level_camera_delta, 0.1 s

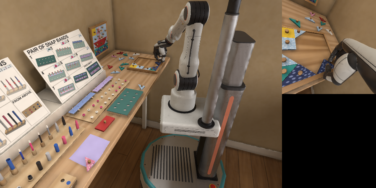R 140 608 1430, -2 100 4, -47 -4 88, 5, tips 24 48 155, 25 87 157, 9 62 105, -14 57 94, -31 56 85. Base. Camera 640, 0 54 84, 100 0 0

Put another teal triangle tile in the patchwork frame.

R483483496500504500499t500500500i500499500m500500501r500501499l501500499 B500500500
